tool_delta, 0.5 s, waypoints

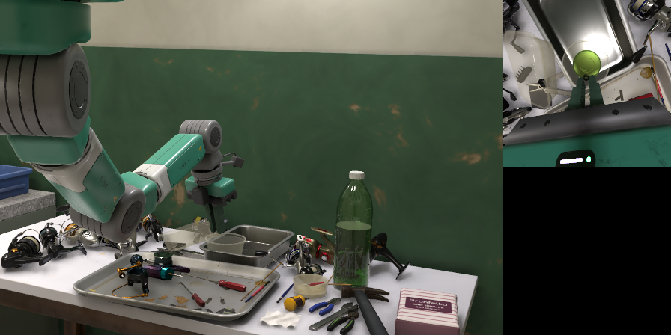R -66 389 1425, 17 96 21, 78 0 -62, 10. Camera 1236, 1 17 99, 100 -3 0

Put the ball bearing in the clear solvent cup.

R501500549500500500498
